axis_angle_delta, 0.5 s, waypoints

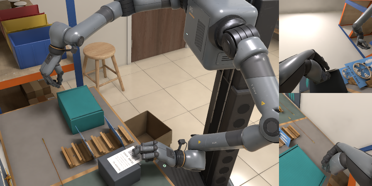R 689 -63 978, -22 -12 -97, 86 44 -25, 0, tips 16 43 122, 24 54 125, 6 51 125, -13 51 121. L 412 289 876, 91 -25 -33, -38 -16 -91, 8, tips 17 -35 124, 24 -58 125, 6 -60 125, -13 -40 67. Base. Camera 567 981 1677, -18 -78 -60, -98 20 3

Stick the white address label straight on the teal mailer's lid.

right position: 0.0 0.0 0.0; thumb: 0.0 0.2 -0.1; index: 0.0 -0.2 -0.1; middle: 0.0 0.0 0.0; ring: 0.0 0.0 0.0
left gripper: 0.0; thumb: 0.1 -0.8 -0.2; index: 0.0 0.9 -0.2; middle: 0.0 0.6 -0.1; ring: 0.0 0.0 -0.3
base: 0.0 0.0 0.0
